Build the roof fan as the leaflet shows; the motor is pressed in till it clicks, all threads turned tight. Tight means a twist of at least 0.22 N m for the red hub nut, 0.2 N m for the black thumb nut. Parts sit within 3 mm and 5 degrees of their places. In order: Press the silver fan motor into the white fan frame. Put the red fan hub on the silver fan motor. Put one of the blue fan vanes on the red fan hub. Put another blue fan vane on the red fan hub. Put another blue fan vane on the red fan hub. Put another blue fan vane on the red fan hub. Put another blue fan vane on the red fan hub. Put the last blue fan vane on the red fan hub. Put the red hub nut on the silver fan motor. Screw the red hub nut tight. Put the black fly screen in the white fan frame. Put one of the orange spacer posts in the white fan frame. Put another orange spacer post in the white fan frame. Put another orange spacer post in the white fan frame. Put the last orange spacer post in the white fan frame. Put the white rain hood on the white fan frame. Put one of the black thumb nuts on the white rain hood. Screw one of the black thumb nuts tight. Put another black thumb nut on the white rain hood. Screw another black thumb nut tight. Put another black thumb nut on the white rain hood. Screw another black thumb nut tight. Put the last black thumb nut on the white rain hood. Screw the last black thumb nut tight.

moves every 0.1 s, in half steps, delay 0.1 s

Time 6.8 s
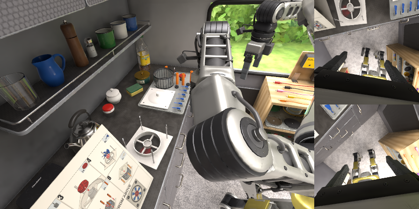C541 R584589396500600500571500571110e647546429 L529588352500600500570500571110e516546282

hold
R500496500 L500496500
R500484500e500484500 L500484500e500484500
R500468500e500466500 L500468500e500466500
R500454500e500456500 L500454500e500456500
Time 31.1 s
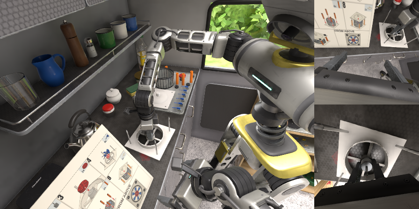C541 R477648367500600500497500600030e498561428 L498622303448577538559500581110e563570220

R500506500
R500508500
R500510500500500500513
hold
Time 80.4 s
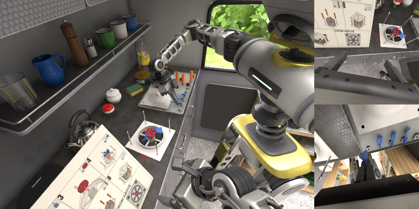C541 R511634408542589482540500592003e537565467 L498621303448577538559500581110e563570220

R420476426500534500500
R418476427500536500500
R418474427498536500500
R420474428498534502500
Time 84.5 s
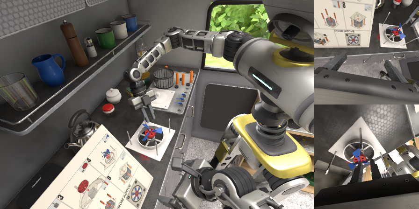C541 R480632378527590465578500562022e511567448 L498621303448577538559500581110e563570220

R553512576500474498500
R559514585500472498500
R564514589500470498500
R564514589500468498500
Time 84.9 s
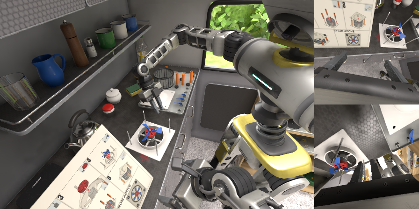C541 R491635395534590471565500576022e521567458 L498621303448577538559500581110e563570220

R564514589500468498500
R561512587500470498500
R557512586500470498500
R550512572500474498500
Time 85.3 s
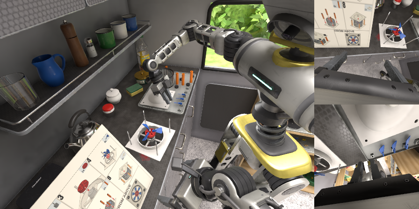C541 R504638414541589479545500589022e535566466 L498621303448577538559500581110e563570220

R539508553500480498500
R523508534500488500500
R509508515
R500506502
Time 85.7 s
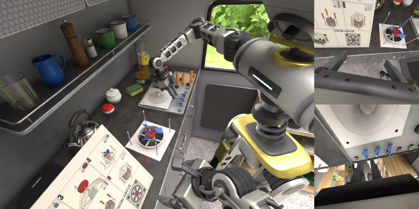C541 R512640425543589484534501594022e544565470 L498621303448577538559500581110e563570220

hold
R500502500
hold
R500500500
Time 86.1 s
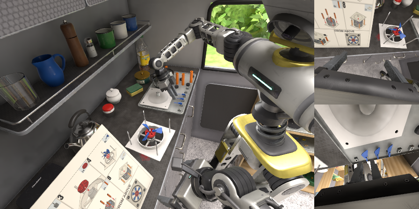C541 R511640425543589484534500594022e544565470 L498622303448577538559500581110e563570220

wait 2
R514512495500500500494
R527524488
R531528487
R525526490
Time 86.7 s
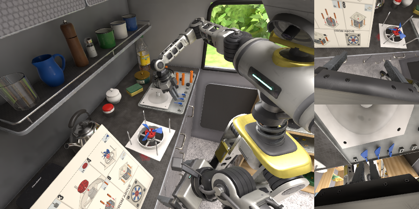C541 R514643424543589484534500594016e545565470 L498622303448577538559500581110e563570220

R518524495
R512522497
R506514498
hold
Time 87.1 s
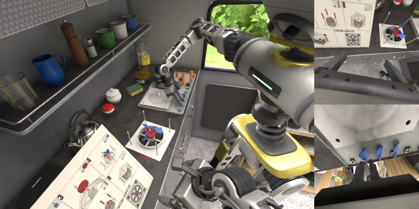C541 R519648422543589484534500594016e545566470 L498621303448577538559500581110e563570220

hold
R498498500500500500484
hold
hold
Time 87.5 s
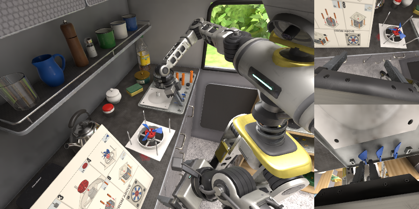C541 R519649422543589484534500594003e545566470 L498621303448577538559500581110e563570220

hold
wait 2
R500488500
R500474500
R500462500
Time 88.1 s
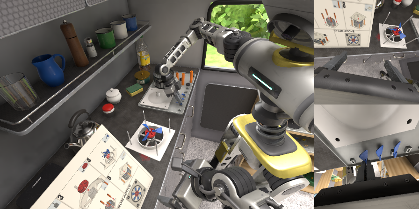C541 R519647422543589484534500594003e545566470 L498622303448577538559500581110e563570220

R498458496500494500500
R488458477500470498500
R476462458500446498500
R467470445500430500500e399504462
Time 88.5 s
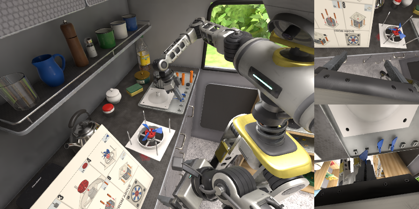C541 R517638419545589491519500598003e545565470 L498621303448577538559500581110e563570220

R465476439500424500500
R463476439502422500500
R463478437500420500500
R459478437498420500500
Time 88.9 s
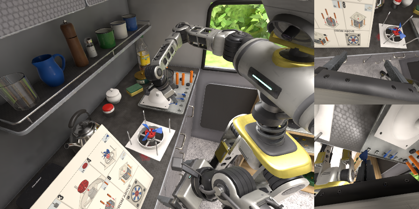C541 R509632406543588518462500593003e522566459 L498621303448577538559500581110e563570220

R457478437500422500500
R456478435500422502500e429484414
R456478433498422500500e439466413 Le500500500
R456480433500422500500e448450410
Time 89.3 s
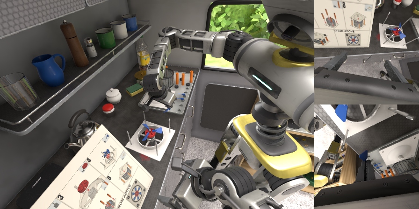C541 R500627391525589539416500555003e505564441 L498621303448577538559500581110e563570220

R456480435500424500500e461452415
R461484443500434500500e475468436
R468490451498444500500
R472498454498450500500
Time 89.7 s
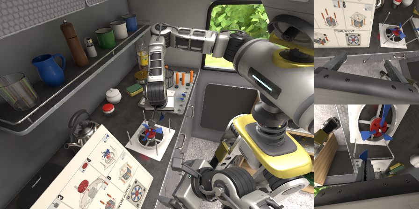C541 R491624378502588547400500505003e496555423 L498622303448577538559500581110e563570220

R472504454500450500500
R465512447500442500500
R463518439498436500500
R472528452500448500500
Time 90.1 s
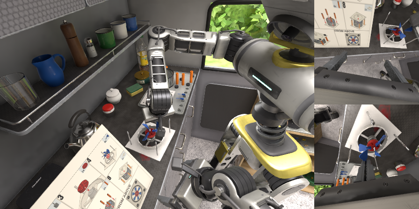C541 R484625367483589543407500463003e494555413 L498621303448577538559500581110e563570220

R483534469500468502500
R491528487498486500500
R498514496498496500500
R500506500
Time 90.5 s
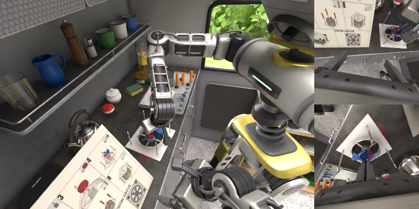C541 R481631361475589539417500445003e492558407 L498622303448577538559500581110e563570220

hold
hold
hold
R493510513498502498500
R488520521496502496500
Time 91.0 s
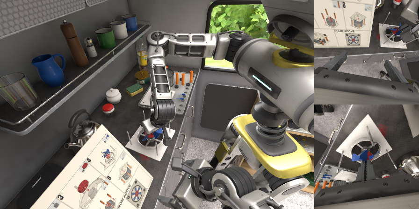C541 R481631361474589538417500445003e492558408 L498622303448577538559500581110e563570220

R489524517e501508516
R495524506e500506500 Le500498500
R498520502500502500500
R500516500
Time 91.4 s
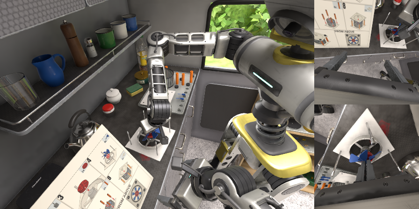C541 R479636364476590537416500445003e493560410 L498621303448577538559500581110e563569220

R500510500500498500500
R502514500500496500500
R500510500
R500504500
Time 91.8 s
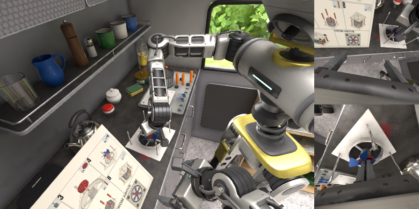C541 R479639364476590537417500445003e493562410 L498621303448577538559500581110e563570220

hold
hold
R500502500500500500510
hold
hold
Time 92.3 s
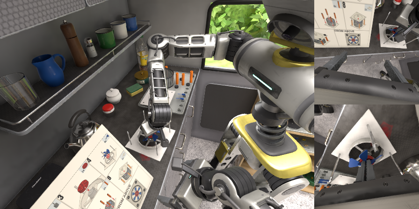C541 R479639364476590537417500445005e493562410 L498622303448577538559500581110e563570220

hold
R500492498
R502474496
R509462507500510500509
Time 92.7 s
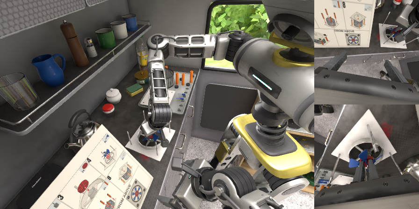C541 R479639364476590537417500445013e493562410 L498622303448577538559500581110e563570220

R517464531500528500500
R522474544500540500500
R524486546500542500500
R527498554502550500500e511498541
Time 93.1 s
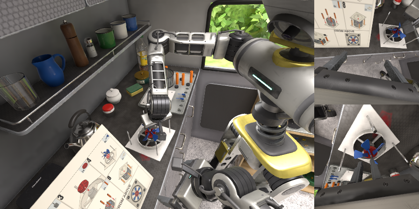C541 R482632369483590540408500460022e494559415 L498621303448577538559500581110e563570220

R536506567502564500500e516504553
R541508577502574500500e524510566
R543510581500578500500e532512574
R543512581502580500500e541512581
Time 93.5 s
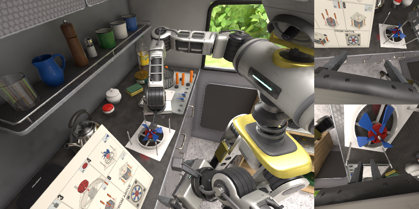C541 R489632383502590544400500505022e497560426 L498621303448576538559500581110e563570220

R543510579502580500500e549512580
R545510577502578498500e559510585
R543510577500578498500e569508585
R541510577500580500500e577506580
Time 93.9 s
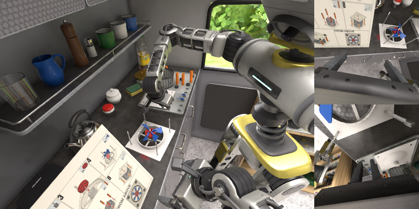C541 R499635401528589536421500561022e508562445 L498621303448577538559500581110e563570220

R540510575502580500500e587504575
R538510573502578498500
R536510573500578498500
R534510571500576500500
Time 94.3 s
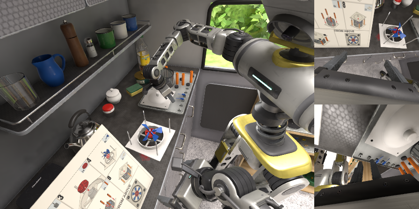C541 R507637417544589514470500595022e527563462 L498622303448577538559500581110e563570220

R532508566500572500500
R527508554500558498500
R517506539500542498500
R510504523502526500500
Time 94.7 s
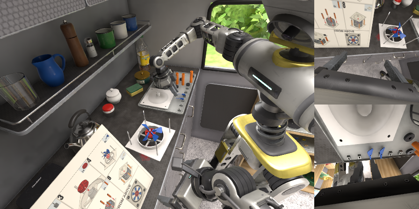C541 R514639431545589489522501597022e548565471 L498621303448577538559500581110e563570220

R503506510
R500506502
R500504500
R500502500
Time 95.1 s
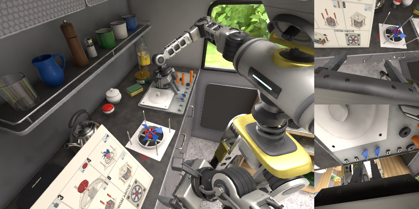C541 R515640435544589484534500594022e552565472 L498621303448577538559500581110e563570220

R500502500500500500500
R500500500
hold
hold
R513512493500500500494
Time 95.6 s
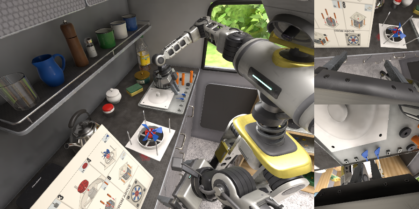C541 R515640435544589485534500594022e552565472 L498622303448577538559500581110e563570220

R527524488
R529528490
R523526492
R515524493
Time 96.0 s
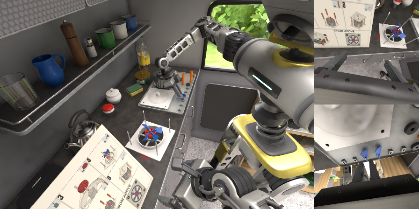C541 R519644433544589485533500594016e553565472 L498621303448577538559500581110e563570220

R512522495
R506514498
hold
hold
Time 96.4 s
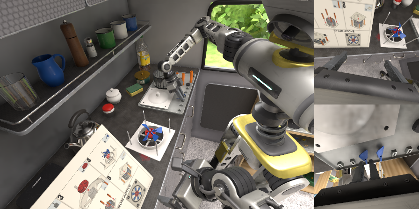C541 R522649432544589485534500594016e553565472 L498622303448577538559500581110e563570220

R500500500500500500484
hold
hold
hold
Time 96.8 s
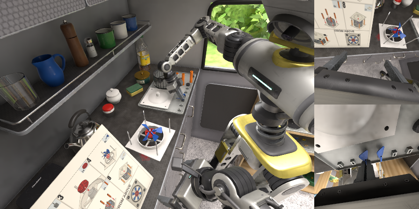C541 R522649432544589485534500594003e553565472 L498622303448577538559500581110e563570220

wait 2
R500486500
R500472500
R500460500
R493454493500498500500
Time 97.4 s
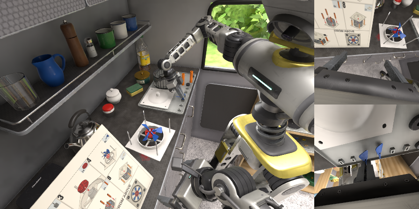C541 R522645432544589485534500594003e554565472 L498622303448577538559500581110e563570220

R473456468500494500500
R453464442500490500500
R438470427500486498500
R433474421500486498500e393492467
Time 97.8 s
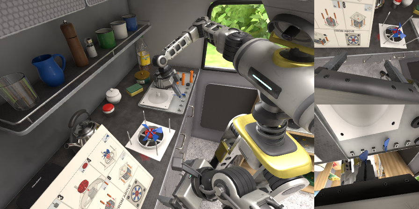C541 R515636423544589487528500596003e549564471 L498622303448577538559500581110e563570220

R433476419500486500500e394488457
R433476419498486502500e401486448 Le500502500
R433476419498486502500
R433476421500486500500
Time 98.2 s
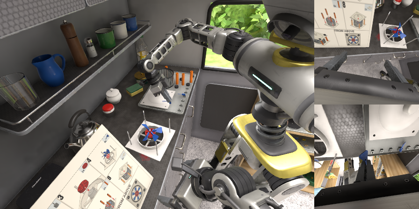C541 R500630405546589492517500598003e526562461 L498622303448577538559500581110e563570220

R435476421500486500500
R433476419500486500500
R435478421500486500500
R438482425498486502500e443492416
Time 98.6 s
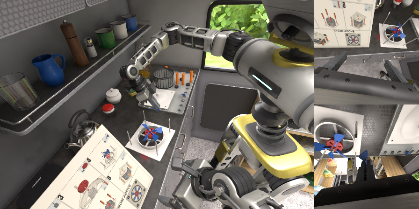C541 R486625387547588497507500600003e508561445 L498621303448577538559500581110e563570220

R448490436498488502500e458492427
R458498449500490502500e466500435
R458506451500492500500e470508432
R455516448500492500500e472514424
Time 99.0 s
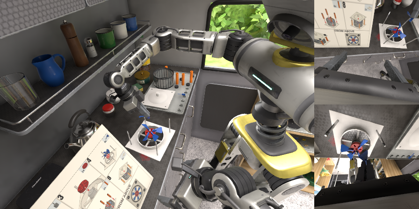C541 R475623374546589501498500600003e498560428 L498621303448577538559500581110e563570220

R467532461500492500500e481518439
R482540479
R493532493
R498516498
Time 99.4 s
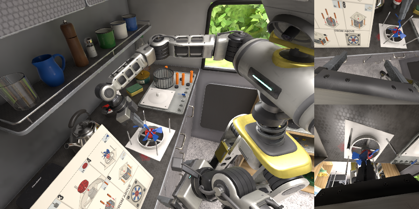C541 R470630367547588503494500600003e494564415 L498621303448577538559500581110e563570220

R498506500
R500502500
hold
hold
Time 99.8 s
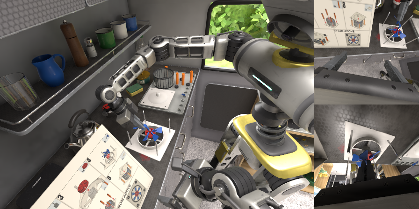C541 R469631366546588503494500600003e493565414 L498621303448577538559500581110e563570220

hold
R514510501500498504500
R526520502500496506500
R522524502
R510524501
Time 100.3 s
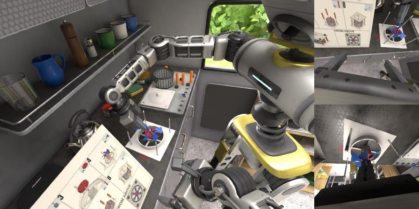C541 R472633367544590504492500600003e494565417 L498622303448577538559500581110e563570220

R502520500500500500500
R500516500
R500514500
R500514500500504500500
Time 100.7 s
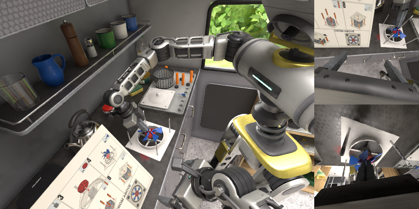C541 R473638367544590504492500600003e494567417 L498622303448577538559500581110e563570220

R500510500
hold
hold
R500500502500500500510
